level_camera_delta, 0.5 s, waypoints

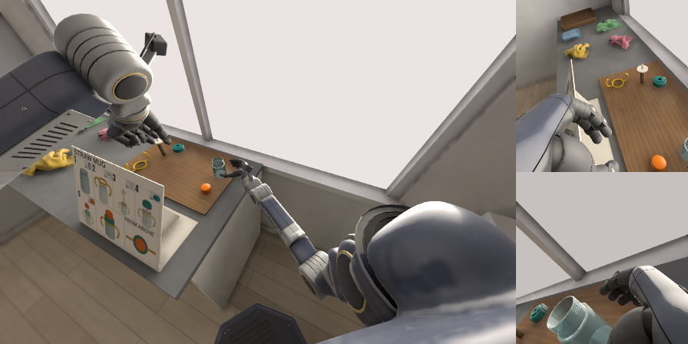R -137 546 567, -90 24 35, 36 0 93, 78, tips 15 1 124, 21 94 126, 4 95 125, -12 95 122, -28 98 106. L -244 245 358, 16 92 35, 94 -4 -34, 28, tips 15 -26 124, 24 -68 125, 6 -69 125, -10 -40 66, -22 -39 59. Base. Head -27 45. Camera 618, 0 71 70, 100 0 0

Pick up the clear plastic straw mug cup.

R459511516500500500491t500507500i500495500m500494500r500493500l501495502 L499500500500500500501t500501501i500500500m500500500r500500500l500500500 B500500500
